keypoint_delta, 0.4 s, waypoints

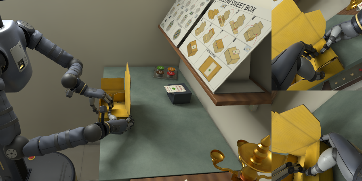R -50 652 804, -3 26 97, 98 21 -3, 96, tips 15 -9 123, 21 98 126, 4 106 125, -13 107 121, -28 104 102. L -137 646 837, 33 94 -9, -94 33 -5, 55, tips 15 -11 124, 21 -80 125, 4 -81 125, -12 -81 122, -28 -83 110. Base. Camera 717, 2 53 85, 100 -4 0

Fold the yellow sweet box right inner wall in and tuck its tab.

R539503491445479462423502519t498500500i499497500m500500500r500500500l500500500 L508499503498496498473513493t501495500i500500500m500500500r500500500l500500500 B500500500
